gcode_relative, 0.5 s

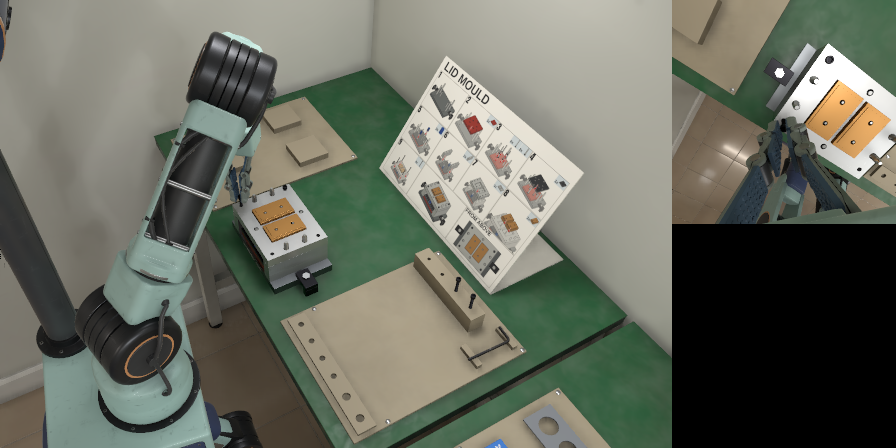R 262 404 120, 0 0 -100, 86 -51 0, 9. Base. Camera 115 -566 1059, 23 64 -73, 94 -33 1

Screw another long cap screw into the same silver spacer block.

G91 G1 X0.2 Y-0.2 Z-12.0 A0.0 B0.0 C0.0 S0.0
